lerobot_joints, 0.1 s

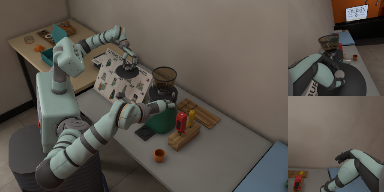R joints 88 137 -43 107 152 -63 44, 397 -403 524, 43 45 -78, 90 -21 37, 75, tips 13 -5 105, 18 83 106, 3 84 106. L joints 67 72 -21 108 143 -91 52, 456 162 322, -39 -43 -82, -75 66 1, 21, tips 13 -22 104, 17 -56 106, 3 -54 106. Torso joints 173. Base. Camera 83 -1029 1193, 28 70 -66, 93 -36 1
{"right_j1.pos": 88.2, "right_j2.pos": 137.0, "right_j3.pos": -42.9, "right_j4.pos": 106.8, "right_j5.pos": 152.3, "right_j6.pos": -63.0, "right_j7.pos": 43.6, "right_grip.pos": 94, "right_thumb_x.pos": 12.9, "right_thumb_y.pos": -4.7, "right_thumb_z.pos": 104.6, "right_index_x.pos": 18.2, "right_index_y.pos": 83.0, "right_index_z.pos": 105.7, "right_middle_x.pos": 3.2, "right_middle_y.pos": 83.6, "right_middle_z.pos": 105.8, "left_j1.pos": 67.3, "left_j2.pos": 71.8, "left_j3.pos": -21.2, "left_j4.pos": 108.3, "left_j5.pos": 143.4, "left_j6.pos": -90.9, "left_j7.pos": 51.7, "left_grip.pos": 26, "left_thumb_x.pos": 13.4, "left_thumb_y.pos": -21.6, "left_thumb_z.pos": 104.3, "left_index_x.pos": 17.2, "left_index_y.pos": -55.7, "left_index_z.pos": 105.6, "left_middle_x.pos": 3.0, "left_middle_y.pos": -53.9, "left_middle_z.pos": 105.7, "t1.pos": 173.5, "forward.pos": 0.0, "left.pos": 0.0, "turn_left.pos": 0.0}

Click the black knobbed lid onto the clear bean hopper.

{"right_j1.pos": 88.3, "right_j2.pos": 137.0, "right_j3.pos": -42.8, "right_j4.pos": 106.7, "right_j5.pos": 152.5, "right_j6.pos": -63.2, "right_j7.pos": 43.6, "right_grip.pos": 94, "right_thumb_x.pos": 12.8, "right_thumb_y.pos": -4.7, "right_thumb_z.pos": 104.6, "right_index_x.pos": 18.2, "right_index_y.pos": 83.0, "right_index_z.pos": 105.7, "right_middle_x.pos": 3.2, "right_middle_y.pos": 84.0, "right_middle_z.pos": 105.7, "left_j1.pos": 78.9, "left_j2.pos": 66.1, "left_j3.pos": -27.1, "left_j4.pos": 100.9, "left_j5.pos": 141.3, "left_j6.pos": -93.0, "left_j7.pos": 56.5, "left_grip.pos": 7, "left_thumb_x.pos": 13.4, "left_thumb_y.pos": -41.6, "left_thumb_z.pos": 98.3, "left_index_x.pos": 16.8, "left_index_y.pos": -42.2, "left_index_z.pos": 101.5, "left_middle_x.pos": 3.6, "left_middle_y.pos": -45.9, "left_middle_z.pos": 102.6, "t1.pos": 172.7, "forward.pos": 0.0, "left.pos": 0.0, "turn_left.pos": 0.0}
